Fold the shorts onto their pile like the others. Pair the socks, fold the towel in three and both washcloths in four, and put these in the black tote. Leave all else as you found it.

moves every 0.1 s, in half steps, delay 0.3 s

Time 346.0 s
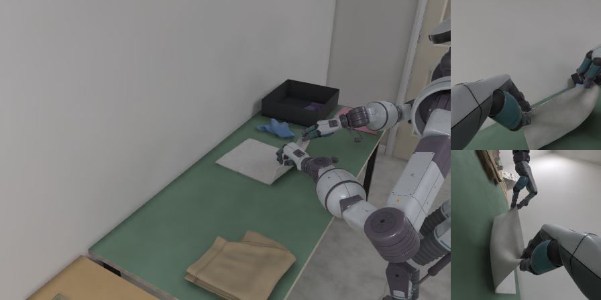C531 R592734657435564542425459448000t523552654i530570656m508563655e741728710 L558733607475574562555564446000t519455654i530438655m504440654e606691448

R526532485504506499500 L524532479502498503500
R519524489 L516526484e537520490
R511514498503504501500 L507516488e519508492
R504506502 L500508493500500500500e507500496
hold
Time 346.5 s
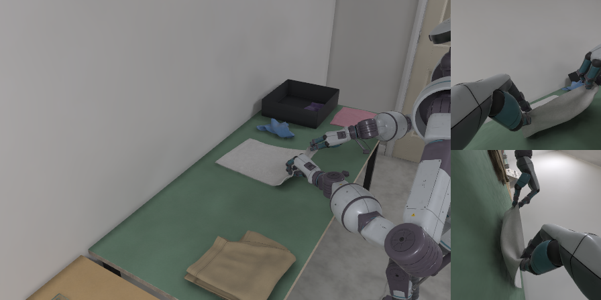C531 R601743652437562547424460449000t523552654i530570656m508563655e750735701 L567743602471571564553567449000t519455654i530438655m504440654e620700443

hold
hold
E500504
E500522
E500548
E500567
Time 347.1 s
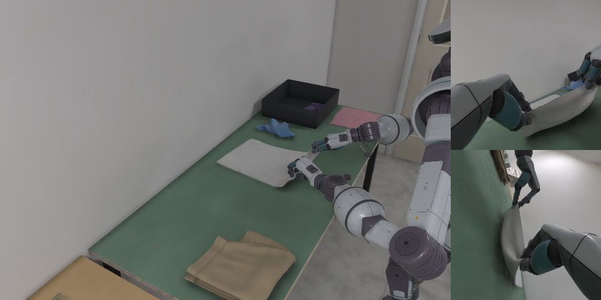C531 R602744651437561548423460449000t523552654i530570656m508563655e752736699 L568744601471571564553568449000t519455654i530438655m504440654e623702443

E500566
E500545
hold
hold
hold
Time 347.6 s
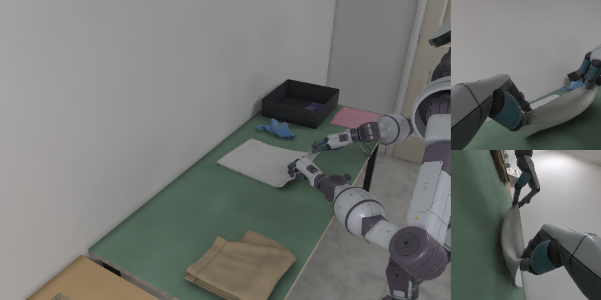C531 R602744651437561548423460449000t523552654i530570656m508563655e752736699 L568744601471571564553568449000t519455654i530438655m504440654e623702443

hold
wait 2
R512514497502502499500 L509514489501500502500
R524526489502504499500 L521526481502500503500
R531534482503504498500 L529534476505498504500
R529530483504504499500e527514475 L527530475506498506500
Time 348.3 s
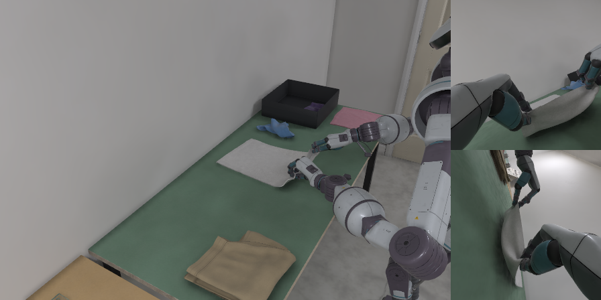C531 R602744651437561548423460449000t523552654i530570656m508563655e752736699 L568744601471571564553568449000t519455654i530438655m504440654e623702443

R529532483504504499500e529512476 L527534475505498504500
R529534486e532512472 L526534478503498505500
R529534486503504501500e532512469 L526534478503498505500
R527532487503506501500e529512471 L525532476503500505500e646574532
R521520491e518508481 L517524482502500503500e610554528
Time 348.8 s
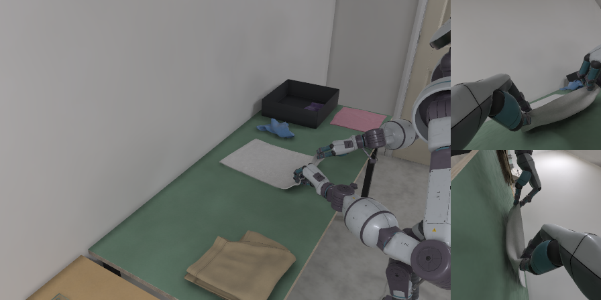C531 R608751646438560550423462450000t523552654i530570656m508563655e759739694 L575751596468567567551572452000t519455654i530438655m504440654e642713442

Re508504490 Le554524517
R501504504 Le512504504
Le504500499
Le503498498
R501502504502502499500 Le503498498
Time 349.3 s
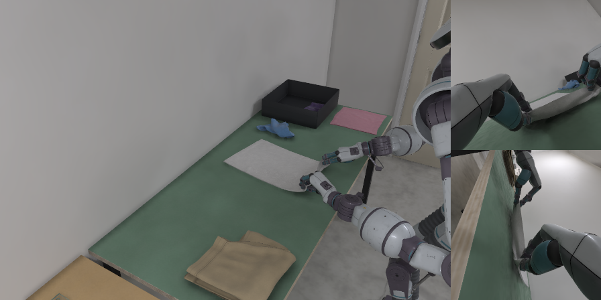C531 R614756643438559552422462451000t523552654i530570656m508563655e764741689 L580756593465564568548575454000t519455654i530438655m503440654e667727447

Le503498498
Le503500498
Le503500498
Le504500499
Le504500499
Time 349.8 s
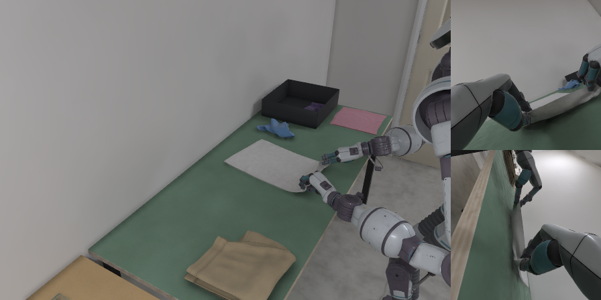C531 R613756643438559552422462451000t523552654i530570656m508563655e764741689 L580756593466564568548574454000t519455654i530438655m503440654e667726447

Le504500499
Le503500498
Le504500499
Le504500499
Le504500499
Le503500498
Le503500498
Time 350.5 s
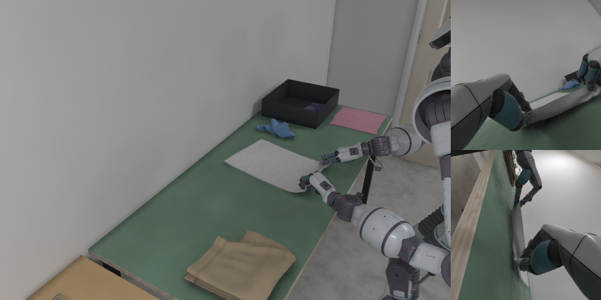C531 R613756643438559552422462451000t523552654i530570656m508563655e764741689 L580756593466565568548574454000t519455654i530438655m503440654e667726447

Le504500499
Le504500499
Le504500499
Le504500499
Le504498499
Le504500499
Le503500498
Le503500498
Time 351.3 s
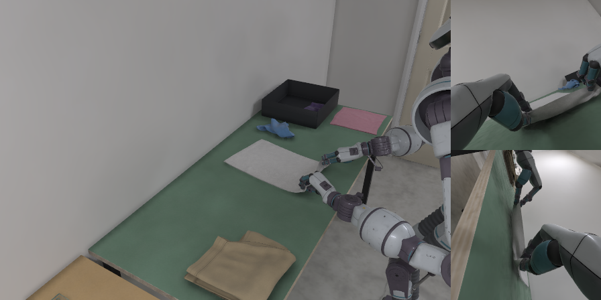C531 R613756643438559552422462451000t523552654i530570656m508563655e764741689 L580756593466565568548574454000t519455654i530438655m503440654e667727447

Le503498498
Le504500499
Le504500499
Le504500499
Le504500499
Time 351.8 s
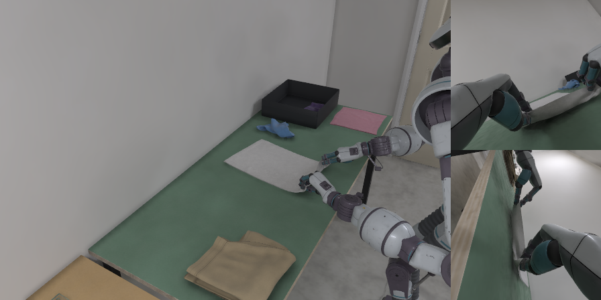C531 R613756643438559552422462451000t523552654i530570656m508563655e764741689 L580756593466565568548575454000t519455654i530438655m503440654e667726447

Le504500499
Le503500498
Le503498498
Le504500499
Le504500499
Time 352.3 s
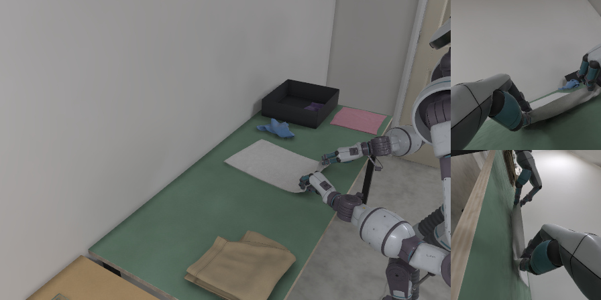C531 R613756643439559552422462451000t523552654i530570656m508563655e764741689 L580756593466565568548574454000t519455654i530438655m503440654e667727447

Le504500499
Le504500499
Le504500499
Le503500498
Le503500498
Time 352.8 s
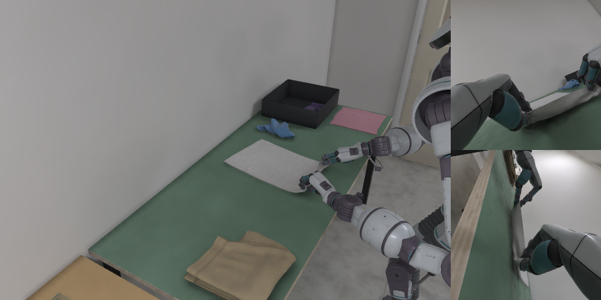C531 R613756643439559552422462451000t523552654i530570656m508563655e764741689 L580756593466565568548574454000t519455654i530438655m503440654e667726447

Le504500499
Le504500499
Le504498499
Le503498498
Le504500499
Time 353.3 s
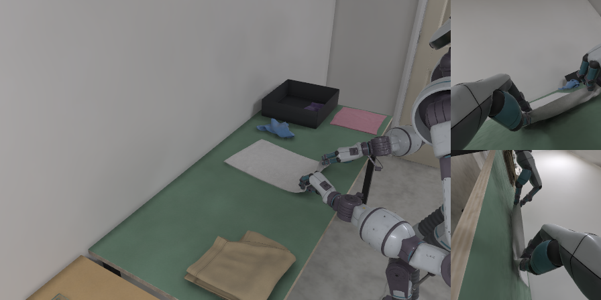C531 R613756643438559552422462451000t523552654i530570656m508563655e764741689 L580756593466565568548574454000t519455654i530438655m503440654e667727447

Le504500499
Le504500499
Le503500498
Le503500498
Le503500498
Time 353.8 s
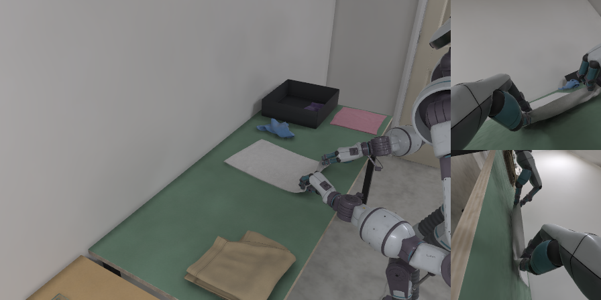C531 R613756643439559552422462451000t523552654i530570656m508563655e764741689 L580756593466565568548574454000t519455654i530438655m503440654e667726447

Le504500499
Le504500499
Le504500499
Le504500499
Le504500499
